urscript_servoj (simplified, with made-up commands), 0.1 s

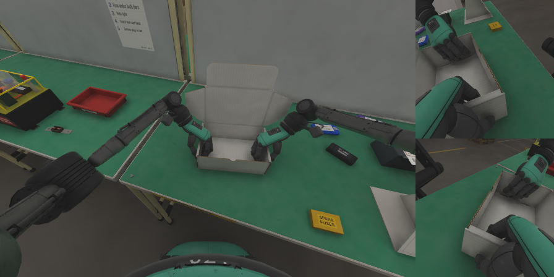R joints 70 53 -87 81 121 -72 -65, 415 -206 28, -36 1 -93, 6 100 -1, 8, tips 17 37 121, 23 60 125, 4 59 123, -12 61 121, -28 64 109. L joints 52 18 -51 66 86 -91 -54, 437 32 30, -39 5 -92, 10 99 1, 3, tips 18 -37 122, 17 -55 124, 4 -56 123, -13 -57 120, -27 -56 109. Torso joints 280. Base. Head 0 46. Camera 112 1 529, 64 0 -77, 0 -100 0
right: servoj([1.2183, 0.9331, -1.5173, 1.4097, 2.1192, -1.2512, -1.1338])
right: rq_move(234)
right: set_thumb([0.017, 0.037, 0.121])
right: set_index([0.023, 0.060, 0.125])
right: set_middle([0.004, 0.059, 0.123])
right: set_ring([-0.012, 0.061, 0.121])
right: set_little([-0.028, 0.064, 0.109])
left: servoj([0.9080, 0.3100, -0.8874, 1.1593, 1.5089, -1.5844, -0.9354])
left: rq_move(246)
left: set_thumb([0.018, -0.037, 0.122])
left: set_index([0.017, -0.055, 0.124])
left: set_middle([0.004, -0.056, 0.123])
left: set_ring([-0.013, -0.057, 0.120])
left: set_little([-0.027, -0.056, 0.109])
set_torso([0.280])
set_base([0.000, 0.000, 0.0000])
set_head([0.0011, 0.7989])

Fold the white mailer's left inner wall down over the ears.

right: servoj([1.2169, 0.9246, -1.5175, 1.3953, 2.1253, -1.2592, -1.1371])
right: rq_move(255)
right: set_thumb([0.021, 0.044, 0.119])
right: set_index([0.023, 0.059, 0.124])
right: set_middle([0.004, 0.060, 0.123])
right: set_little([-0.028, 0.063, 0.109])
left: servoj([0.9144, 0.2765, -0.8885, 1.0754, 1.5226, -1.5932, -0.9422])
left: rq_move(255)
left: set_thumb([0.018, -0.043, 0.120])
left: set_index([0.018, -0.052, 0.123])
left: set_middle([0.004, -0.055, 0.123])
left: set_ring([-0.012, -0.056, 0.119])
left: set_little([-0.028, -0.056, 0.108])
set_torso([0.279])
set_head([0.0026, 0.7985])
